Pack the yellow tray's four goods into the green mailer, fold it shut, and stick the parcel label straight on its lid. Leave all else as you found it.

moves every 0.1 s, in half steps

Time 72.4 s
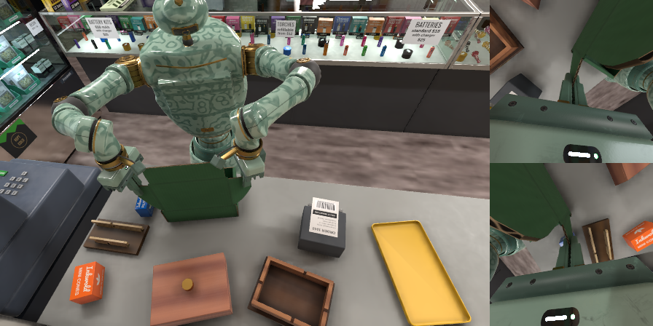C551 R417648345510599497470500404002e364615395 L493648350490599494458501591002e537606412

R507500515498538498500 L491500515504462500500
R509500515498538498500 L491500515502462500500
R509500515498538498500 L489500517502464500500
R511500515498536498500e498518498 L489500515502464500500
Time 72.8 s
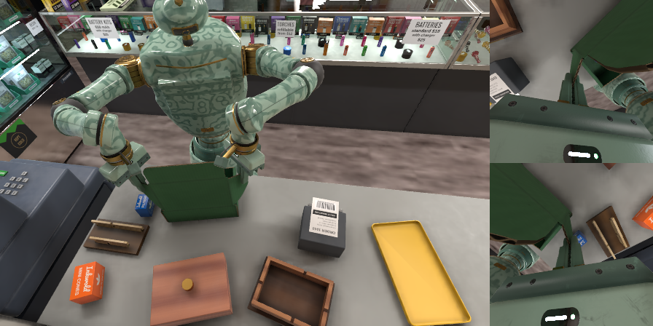C551 R418648348509599494447500415002e363617396 L491648352492599491436502577002e539606413

R511500515496536498500 L487500515502462500500
R513500515494536498500 L487500515502462500500
R513500515494536498500 L487500515502464500500
R513500513494536498500e496500502 L487502515500464500500
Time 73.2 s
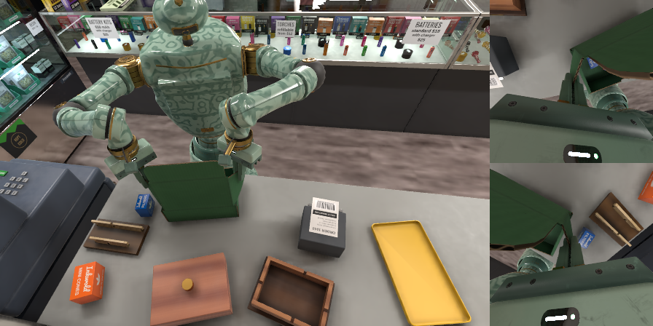C551 R421649351507599490423499436002e362619395 L489648355495599487415503553002e540607413

R515502513492536497500 L485502515500464502500
R515502513492538497500 L485502515498464502500e496510494
R515502513490536495500e498502500 L483502515498464502500
R515502513488534495500e498500500 L483504513498464502500
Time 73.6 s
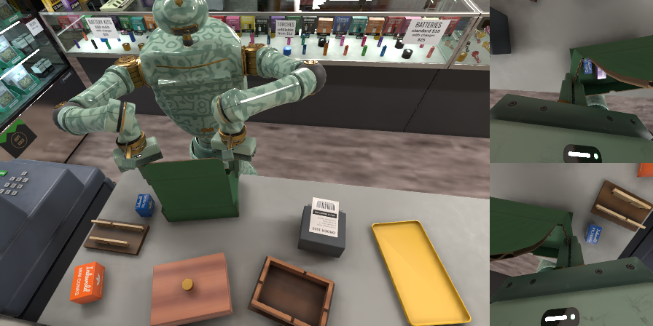C551 R423649354505599484408498461002e362619395 L486648357498598480404503526002e541608413

R515504513488534495500e498500500 L483504515496466504500
R515506511486534495500e496500502 L485506515494466504500
R515506513484534493500e496498502 L483506515492468503500
R513508515480530493500e494502502 L485508517490470505500
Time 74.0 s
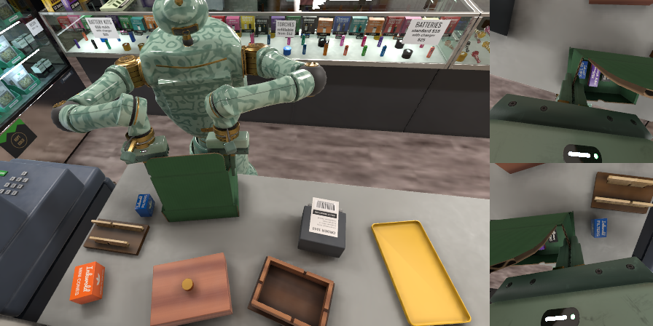C551 R426650356503597475401499487002e361619396 L482650360501596471400501500002e542610413

R513510517476528492500e490510501 L485512517486472505500
R511516517470520492500e482510505 L489516519480480505500
R507520519466512494500e479506507 L492520524476488502500
R502522522464502498500e471500510 L496522526472498500500
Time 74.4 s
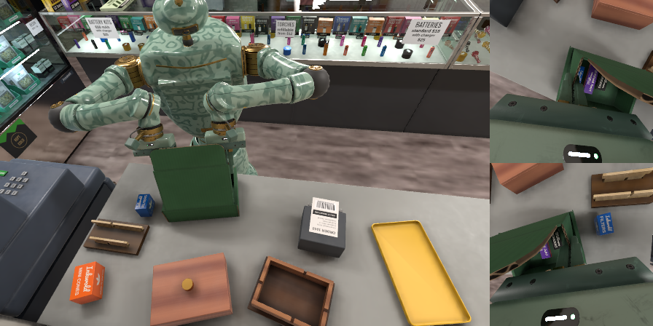C551 R428653360502591458400502500002e358620397 L481653363504589454401498486002e545613414

R499524520462496499500e471492512 L498524522472504496500
R499520516468494500500e479486511 L499520520478506496500
R499516512476494500520e489486507 L499514516486506497500
R500508506e496492504 L497508510
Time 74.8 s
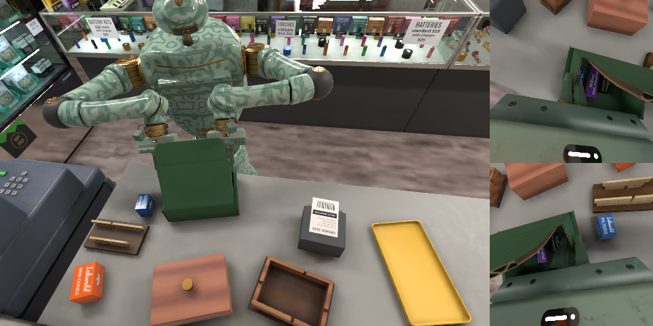C551 R427658363504579439400502497014e353618399 L481657366505577437401498489002e548616416

Re498496502
L500502502502502502500
R500498502
R499496508500498502500
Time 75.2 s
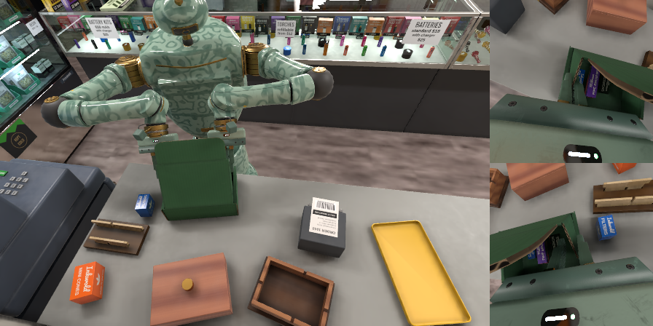C551 R427658363504578438400502496022e353617399 L480657367504578437400498490002e549616416

R499490516500494504500e496476506
R498480530502490506500e493464510
R495472540503486508500e489468511 L500504502
R484472535503480510500e473476518 L500504502500500500500
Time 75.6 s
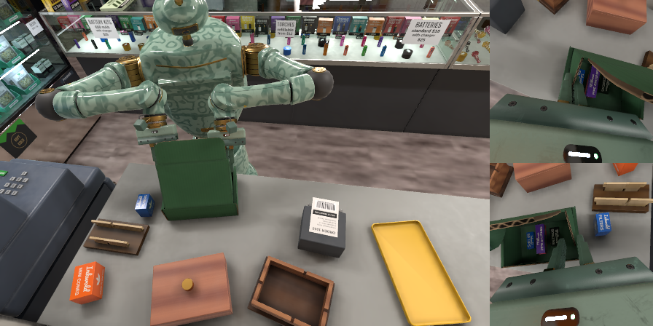C551 R426653370506579439401497487022e352611401 L480657367504577437400498490002e549616416

R468474524505476512500 L500506502498500500500
R453476513507472515500 L500510504494502498500
R444480502507470517500 L502512506490502497500e506500502
R448476494507468517500 L502514506488502499500e506492504
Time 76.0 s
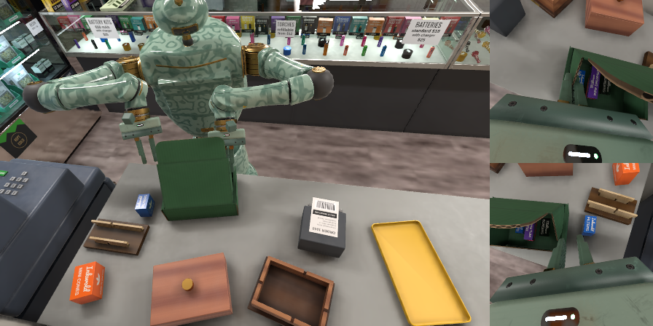C551 R416648372510583445407487465022e341609408 L480659367505573431400499491002e549616416

R463470491507468517505 L502514506490502499500e500494502
R481460489507468517500 L502514506490502499500e502494502
R493452485507470517504 L502514506490502499500e498490502
R501448484505470518500 L500512506492502497500e490468501
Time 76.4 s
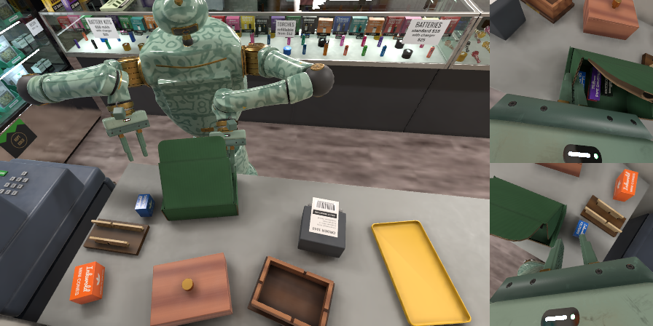C551 R412639369512587452421479443031e336605412 L480661368505565424400499493002e549613416

R507448482505468518504 L502512506494502498500e486448505
R513454481507468517500 L504510504498500500500e492462505
R525462482507468517517
R539474483507468517500
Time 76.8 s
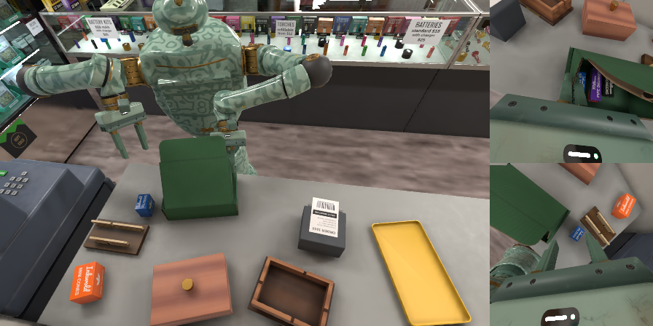C551 R415631366512590458438474426052e342598411 L480662369505562422400500494002e546606417

R553482486507468517517
R563488484505468516500
R569494485505468516518
R573498485505468516500
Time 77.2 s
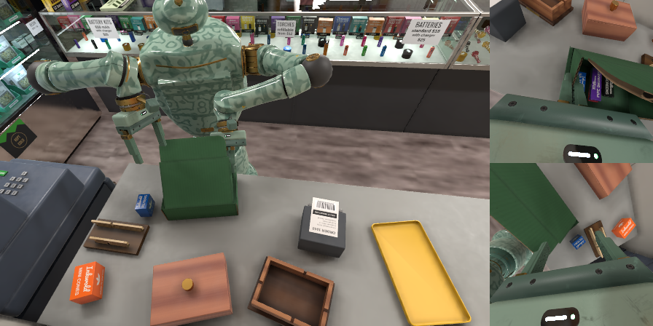C551 R430628362509594467465472411087e357592406 L480662369505562422400500494002e546606417

R573498483505468516517
R571500485505468516500
R569500487505470516506
R552506496505474514500
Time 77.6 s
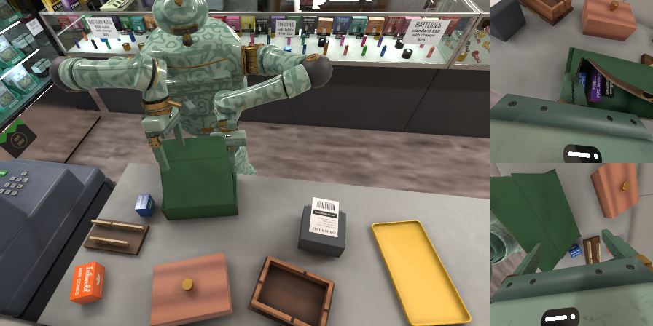C551 R446628359504596473490473404110e377589403 L480662369505562422400500494002e546606417

R534516504505476512500
R515524513503478508500
R505528518502484506500
R499518512502492504500
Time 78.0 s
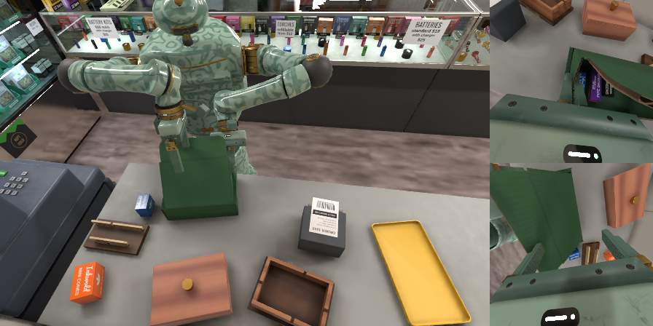C551 R449633361502597476505475403110e382590402 L480662369505562422400500494002e546606417

hold
L504504502
hold
L500500500500500500500
R500500502
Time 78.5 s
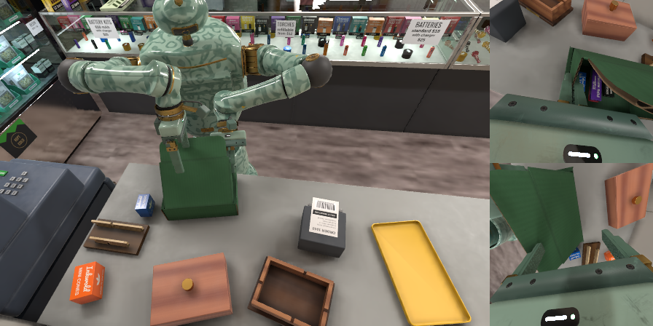C551 R449634362502597476506476403110e382590402 L480662369505562421400500494002e546606417

L500498500
hold
L500498500500500500520
hold
hold
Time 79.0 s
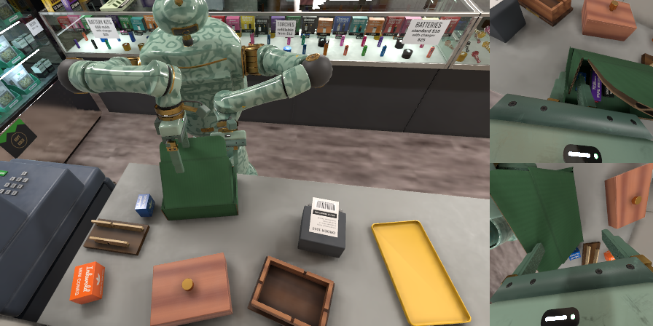C551 R449633362502597476506476403110e382590402 L480662369505562421400500494022e546606417

L500500502
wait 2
L501498510506498500500
L503498520510498501500
L500492534514500501500
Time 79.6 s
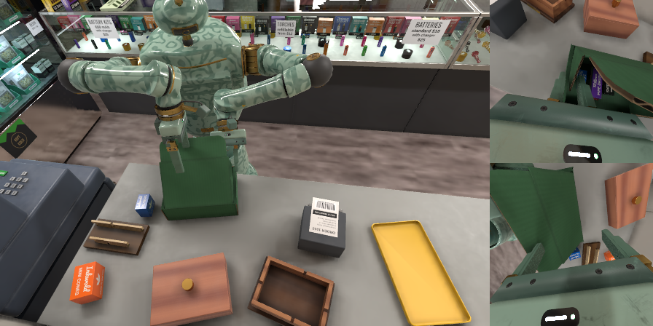C551 R449634362502597476506476403110e382590402 L481662371505565424400500493022e546605417

L501486544518500501500
L513484543520500501500
L532484536522500502500
L564486526522500502500
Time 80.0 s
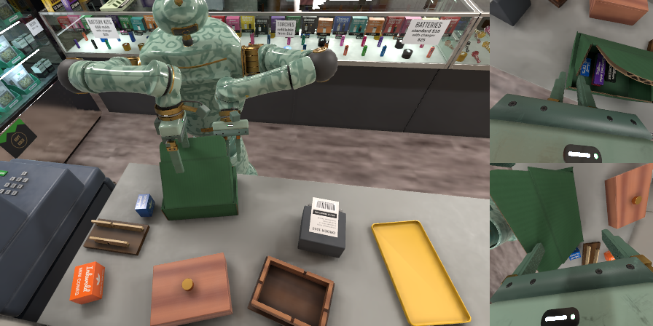C551 R449634362502597476506476403110e382590402 L484659379504575434400500493022e552604422

L587488516520500501500
R500508506502500500500 L574492501518500503500
R499518512506500500500 L549494487514502505500
R499534520510500501500 L522498471512502507500
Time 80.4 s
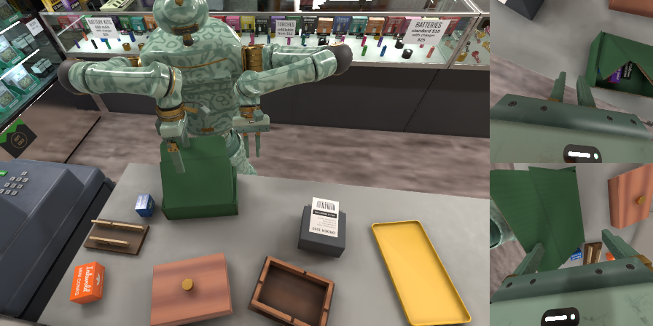C551 R449635363502598479506479403110e382591402 L499657380501583445400498494022e566608435

R498546526516500501500 L505500460509502509503e498504498
R498552528520500501500 L495500454507502509500
R496554528520500501500 L495498454507502509500
R498554524520500501500 L495498456507504509500
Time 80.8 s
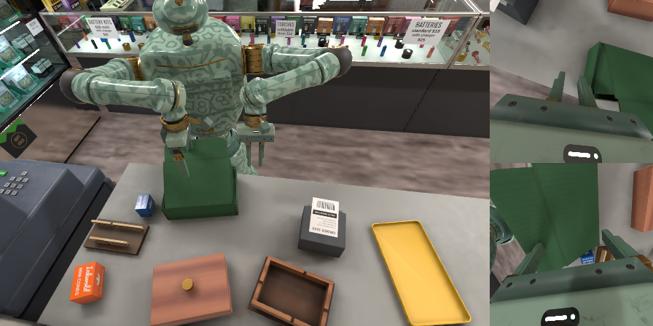C551 R448646369501600492506492400110e381596399 L500657371495587451400492496025e565609434

R498554522520500501500 L495498456505504510500
R499554520518498501500 L497500454505502510500
R499554516516498501500 L497498454507502509503
R497552514512500501500 L495498456507504509500
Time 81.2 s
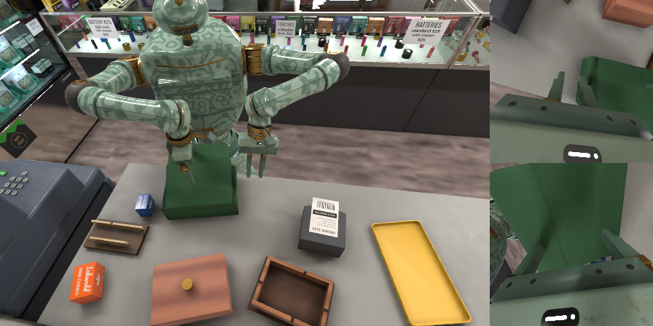C551 R448658373500600507507507400110e382604396 L499657360487589457401485498028e562611429

R497550512 L495498456505502508500
R499546508490500499500 L495498458505502508500
R500540506476500498500 L493498457507504509500
R498528502468500498500 L487500459507502509500
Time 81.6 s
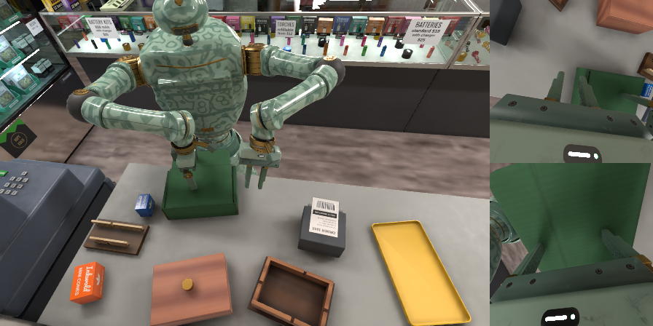C551 R448669375500600501506501400110e379609394 L498657351480591463402478499028e558613424

R500522500466498498494 L481502461507502509503
R500518496464498498500 L474504464507502509500
R501520492464498498500 L466506464510502507500
R501518490472500498500 L460508465510504507500
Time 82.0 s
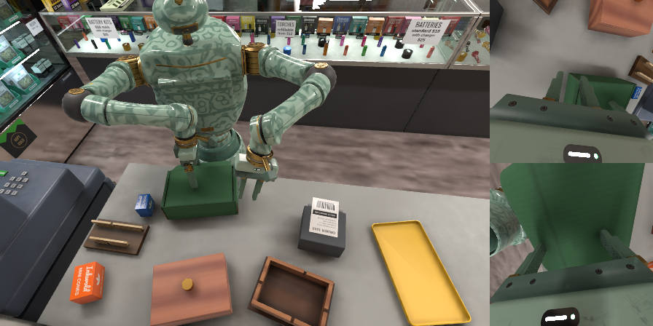C551 R448672375502597476506476403104e376609395 L493658343474592470404472499031e549614417

R501514490482500499500 L454510469510504507500
R499510490496500502500 L450512472512502507500
R499504490508500503503 L448514474512502505500
R498488494518500501500 L447514478510502505500
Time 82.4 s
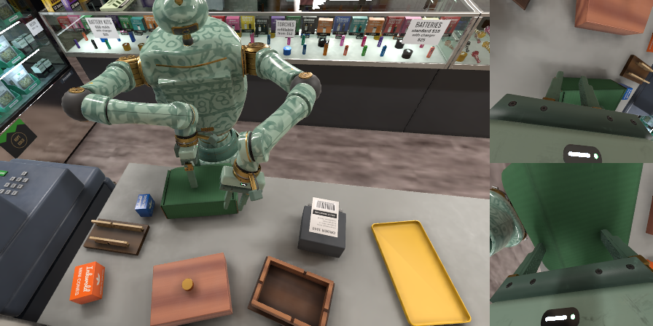C551 R448672374501597476507476403107e376608395 L482661336469593479405468499031e537616409

R498468498528500502503 L447514484508502505504
R498438498532500502500 L448516492506502504500
R500414496532500502500 L450518497506500504506
R502404498530500502500 L452520501506500504500
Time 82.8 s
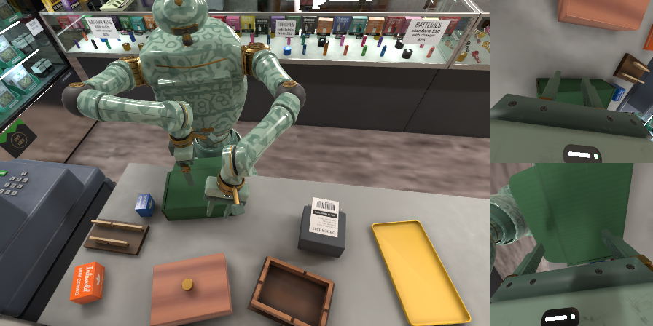C551 R448660373500600499507499400110e379603396 L470665334465592485407464498039e525619404

R502414504524500502500 L456520503506502502500
R498450528516502501500 L466514504
R497482550510500501500 L478508502
R497498538 L490504501500500502500
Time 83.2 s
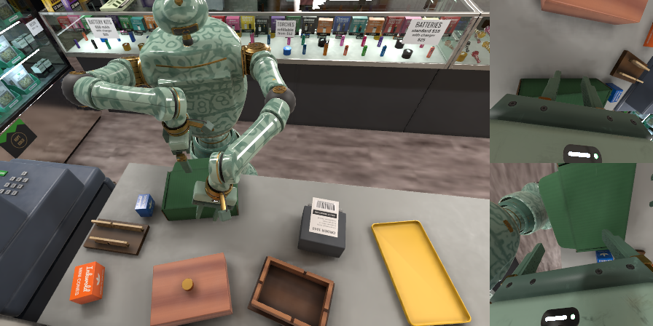C551 R448648379499599513507513401110e381597398 L463668334464592488407463498039e519621403

hold
R500500502
hold
hold
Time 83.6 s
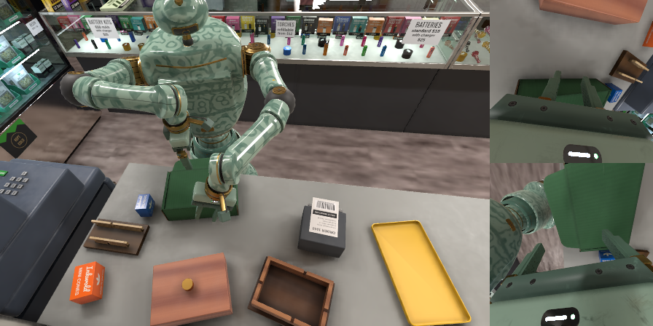C551 R447648380499599514507514401110e381597398 L462668334463592488407463498039e519621403

L500498502
hold
hold
R500504504496502500500 L491518517
R502512506490502499500 L482538533
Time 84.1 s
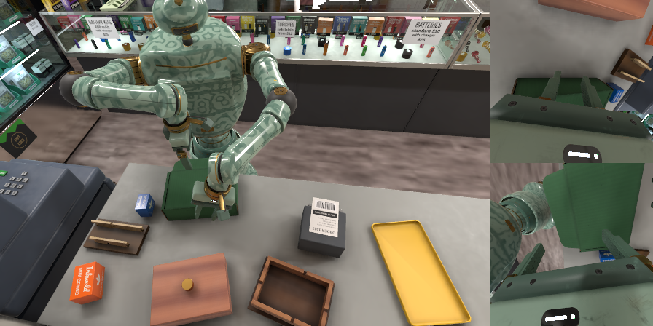C551 R447649381499599511506511401110e380598398 L461671336463592488407463498039e520622403

R501526510482500499500e484514495 L484536535
R501536514472500498500e480520495 L492522530
R501540516468502498500e480514497 L495510520
R501540516466502498500
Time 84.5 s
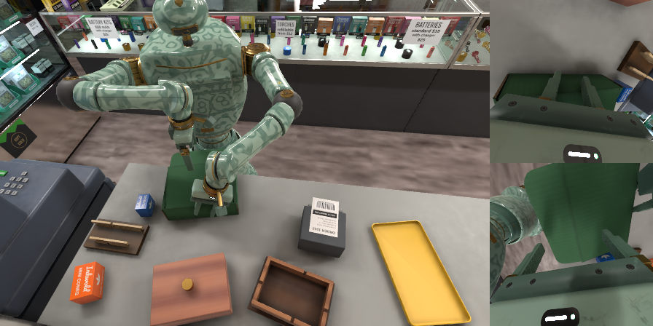C551 R448657383500600490505490401110e377601397 L459676341463592487407463498039e525625404

R501540518466500500500
R501542518466500498500
R501540514470502498500
R499536510474502498500
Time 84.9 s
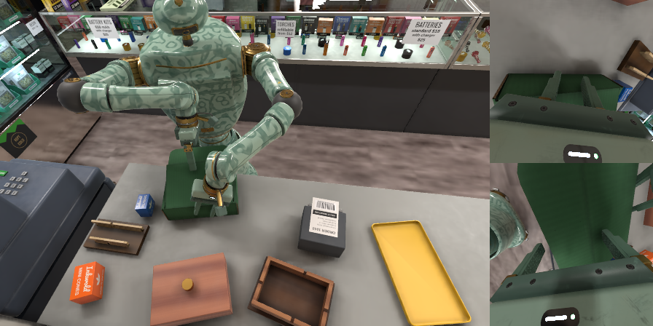C551 R448666386501594466504466406110e377602397 L459676341463592488407463498039e525625404

R500534502484500499500
R500532494494500500500
R501522486
R499512484
